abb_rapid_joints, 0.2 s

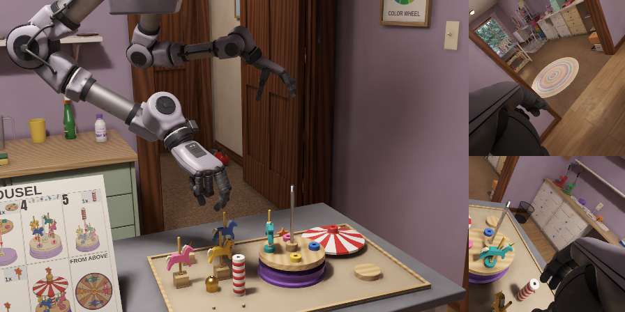R joints -58 -4 117 -48 -34 73, 134 -315 198, 6 -2 -100, 75 -66 6, 35, tips 15 22 124, 23 72 125, 5 72 125, -11 40 66, -27 38 59. L joints -29 31 131 12 -59 25, 359 351 311, 7 0 -100, -100 -2 -7, 96, tips 15 12 123, 26 -105 124, 5 -106 125, -16 -106 122, -40 -102 103. Torso joints 736. Base. Camera 139 -1402 612, 4 96 -28, 100 -5 -2
T_ROB_R: MoveAbsJ [-58.3,-3.5,117.4,-47.7,-33.7,72.8], vmax, fine, tool0;
T_ROB_R: g_MoveTo 34.9;
T_ROB_R: Set_thumb [14.9,22.3,124.2];
T_ROB_R: Set_index [22.8,72.2,125.0];
T_ROB_R: Set_middle [5.0,72.0,125.3];
T_ROB_R: Set_ring [-11.3,40.1,65.8];
T_ROB_R: Set_little [-27.0,37.5,59.2];
T_ROB_L: MoveAbsJ [-28.5,31.3,131.2,11.6,-59.4,24.6], vmax, fine, tool0;
T_ROB_L: g_MoveTo 96.0;
T_ROB_L: Set_thumb [15.0,12.0,123.1];
T_ROB_L: Set_index [25.9,-105.4,124.4];
T_ROB_L: Set_middle [5.0,-106.2,125.3];
T_ROB_L: Set_ring [-16.1,-106.3,121.7];
T_ROB_L: Set_little [-39.7,-102.0,103.2];
Set_torso [736.0];
Set_base [0.0,0.0,0.0];

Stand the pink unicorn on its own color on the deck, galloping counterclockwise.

T_ROB_R: MoveAbsJ [-59.5,-4.0,114.9,-50.8,-37.2,83.3], vmax, fine, tool0;
T_ROB_R: g_MoveTo 35.0;
T_ROB_R: Set_thumb [15.0,22.0,124.2];
T_ROB_R: Set_index [23.2,72.2,125.0];
T_ROB_R: Set_middle [5.0,72.1,125.2];
T_ROB_R: Set_ring [-11.5,40.0,65.8];
T_ROB_R: Set_little [-27.3,37.4,58.7];
T_ROB_L: MoveAbsJ [-28.5,31.2,131.2,11.6,-59.4,24.5], vmax, fine, tool0;
